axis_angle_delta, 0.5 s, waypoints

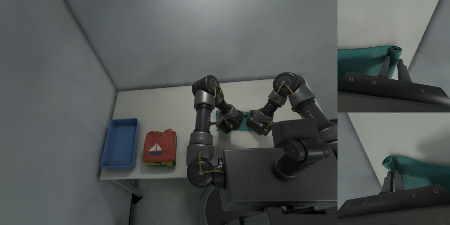R 514 -82 27, 78 5 -63, -63 1 -78, 7. L 527 90 34, 76 -9 -64, 64 -1 77, 22. Base. Camera -127 278 1074, 55 13 -83, 1 -99 -14

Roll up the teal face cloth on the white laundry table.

right position: 0.0 0.0 0.0; rotation: 0.03 0.88 -0.48 0.1; gripper: 0.7
left position: -1.7 0.1 0.8; rotation: 0.05 1.00 0.06 10.8; gripper: 2.5
